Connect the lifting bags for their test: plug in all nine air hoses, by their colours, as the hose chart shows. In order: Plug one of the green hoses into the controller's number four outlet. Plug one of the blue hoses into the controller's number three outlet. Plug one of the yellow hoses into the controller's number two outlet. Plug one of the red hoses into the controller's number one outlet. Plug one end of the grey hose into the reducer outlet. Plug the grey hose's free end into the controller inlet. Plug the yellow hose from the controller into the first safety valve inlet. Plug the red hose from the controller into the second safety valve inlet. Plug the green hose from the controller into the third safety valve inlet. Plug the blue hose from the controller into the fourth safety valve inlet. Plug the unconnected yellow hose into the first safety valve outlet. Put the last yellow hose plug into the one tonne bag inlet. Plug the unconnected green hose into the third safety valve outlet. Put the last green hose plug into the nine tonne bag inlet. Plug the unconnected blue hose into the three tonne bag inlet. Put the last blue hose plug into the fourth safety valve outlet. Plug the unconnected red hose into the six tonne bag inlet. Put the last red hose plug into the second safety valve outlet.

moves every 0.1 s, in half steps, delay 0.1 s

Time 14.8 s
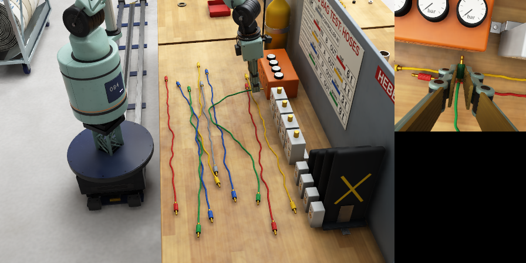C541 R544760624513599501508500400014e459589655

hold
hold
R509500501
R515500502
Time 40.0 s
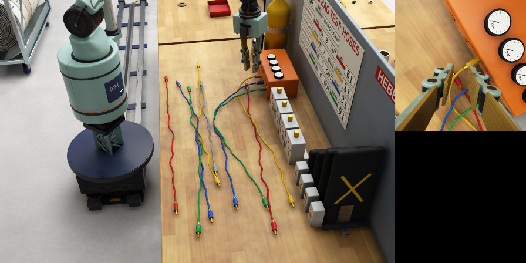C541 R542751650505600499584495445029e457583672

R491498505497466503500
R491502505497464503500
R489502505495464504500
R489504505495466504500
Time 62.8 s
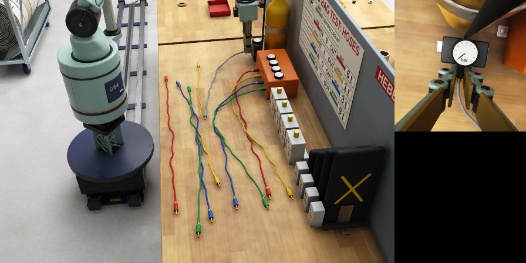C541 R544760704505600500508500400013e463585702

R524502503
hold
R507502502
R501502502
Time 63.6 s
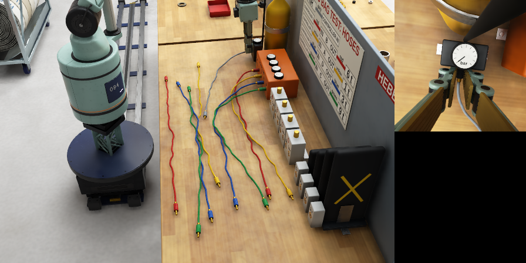C541 R545760705507600500508499400013e463585702

R496500501501500502515
hold
hold
R498500501502498499500
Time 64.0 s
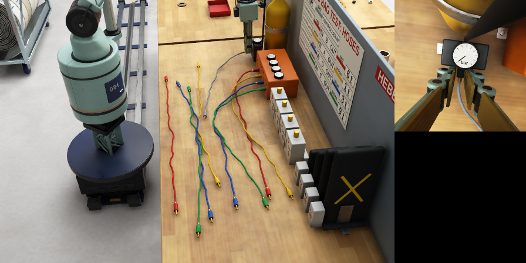C541 R544760705506600500508499400024e463585702

hold
R500500500
R496490501
R489472499
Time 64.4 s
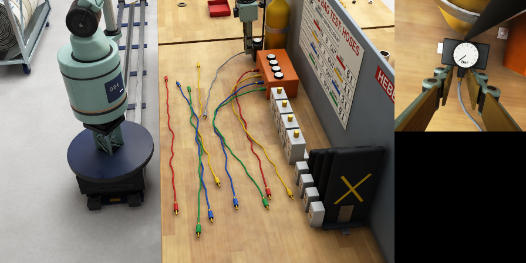C541 R544760705506600501508500400029e463585701

R477454486500506500500
R464448465500518500500
R455456443501530502500
R456474424501536504500
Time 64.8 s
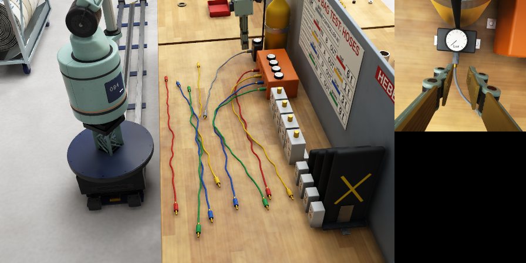C541 R537749698507600500496500400029e452577698

R459494412499538504500
R459502408499538504500
R459506408499538504500
R461508405497538505500
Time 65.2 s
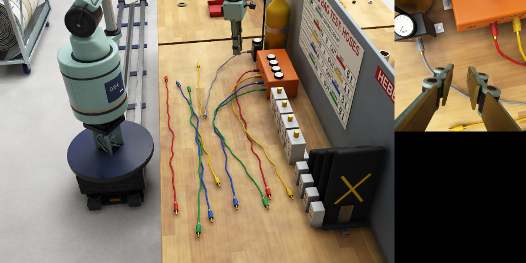C541 R529748681506600500471501404029e448574690

R461508407497538505500
R463508407497538505500
R463508405497538505500
R461508405497538505500
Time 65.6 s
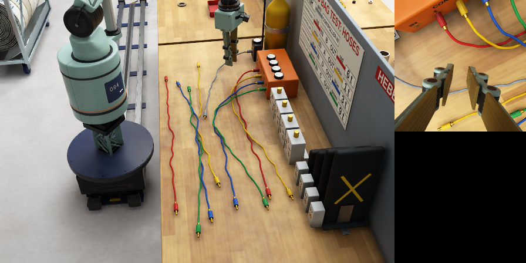C541 R520750661503600499445501416029e445573679

R459508406497538505500
R461508407497538505500
R461508407495538506500
R461508407495538504500
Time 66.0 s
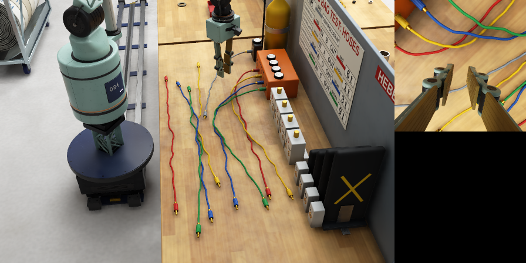C541 R511751640501600500423500436029e443574668

R461508407497538503500
R461506405497538505500
R463508405497538505500
R461508405495538506500
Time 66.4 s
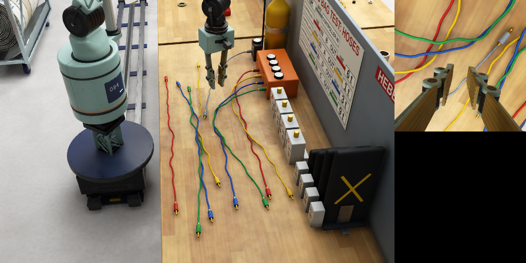C541 R503752620498600500408499460029e440575656

R462508409495538504500
R466506416497538503500
R470506430497538503500
R479506446497534505500
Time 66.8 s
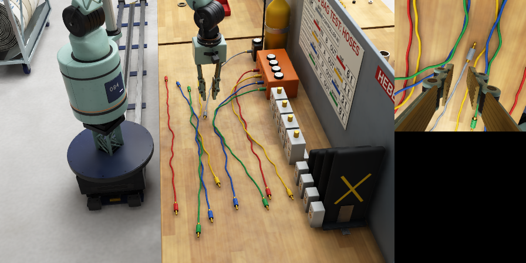C541 R495753602497600501401497488029e437577645

R488504466495526504500
R492502480497518503500
R495500491496510501500
hold
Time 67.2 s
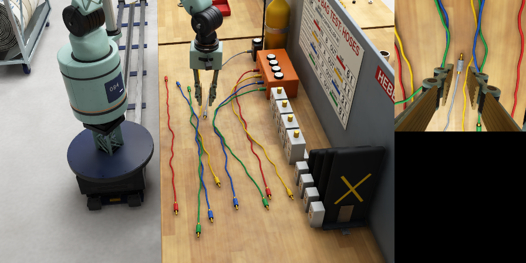C541 R492754595495600501400495507029e436579639

R500500500498500501500
hold
hold
R502518506500500500496
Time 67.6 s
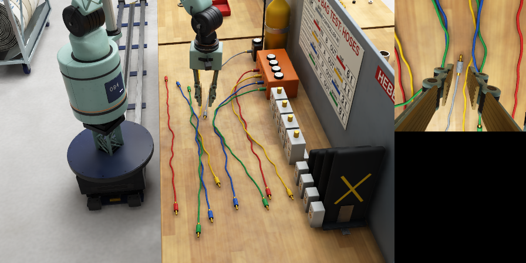C541 R492754595495600500400495507029e436579639

R503538510
R503546510
R502542506
R501536502
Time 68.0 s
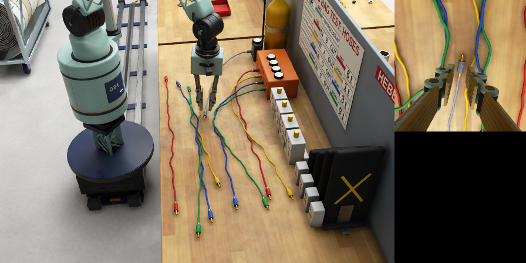C541 R492762596494600501400494507025e440582638

R498530501
R498520501
R500512500
hold
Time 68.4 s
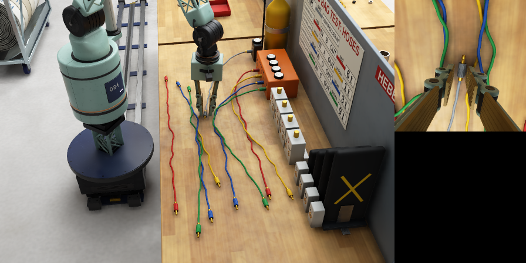C541 R492768597495600501400495507025e443585635

hold
R500500500500500500476
hold
hold
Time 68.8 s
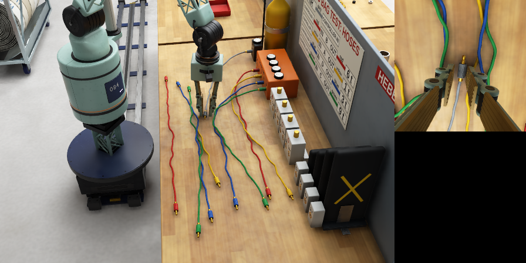C541 R492768597495600501400495507020e443586635

hold
hold
hold
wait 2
R500478500500496500500
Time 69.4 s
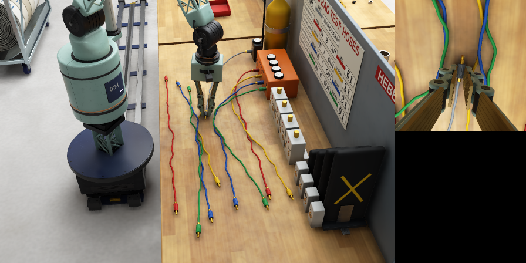C541 R492768597495600501400495507013e443586635

R501456504500492500500
R507440517500482500500
R514442531500472500500
R521454550501466502500
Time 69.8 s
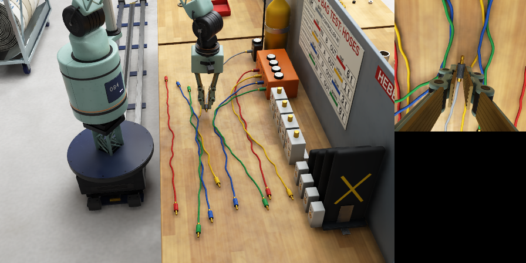C541 R493758599496600500400495497013e439581639

R530472564502464501500
R534488571504464501500
R532496572504464499500
R532502572504462499500
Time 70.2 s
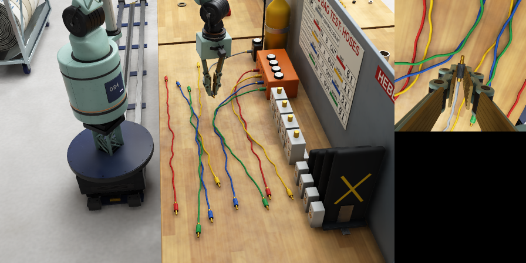C541 R500753613495600498405495470013e439577650

R533502574504462499500
R533502574504464499500
R532502572505464496500
R534502571505462496500
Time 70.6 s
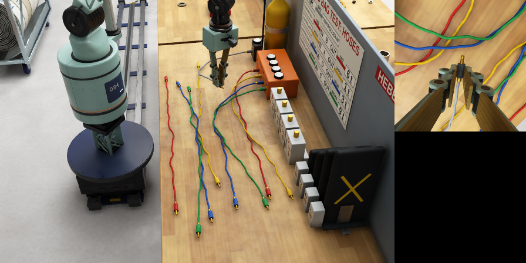C541 R507753629496600497417495444013e443576659

R534502571504462499500
R533502574504464499500
R533502574504464499500
R532502572506462498500
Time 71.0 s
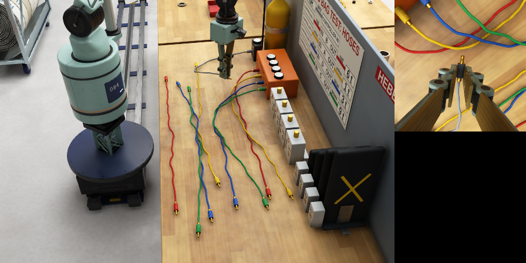C541 R515753644497600497437496423013e447576668

R534502571504462499500
R534502571503464497500
R536504571503464497500
R539508567506462498500
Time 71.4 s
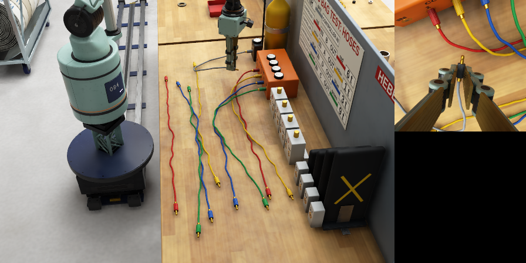C541 R522754660498600497461497408013e451577677

R546512563506462498500
R555516550504464499500
R559522536503464497500
R550522520503468497500
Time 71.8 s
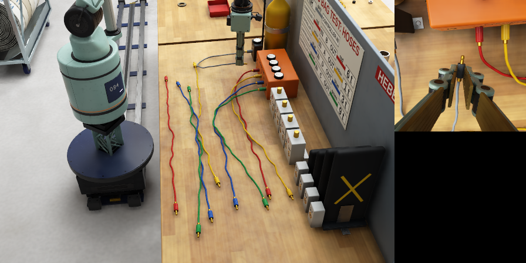C541 R533757672498600498490498401013e458581683

R536516508503474497500
R523510501503482495500
R512506498501490496500
R504502499
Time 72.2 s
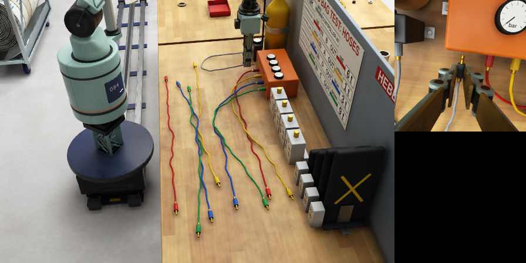C541 R540760674499600500507500400013e464586684

hold
R500500500
hold
hold
R509500501
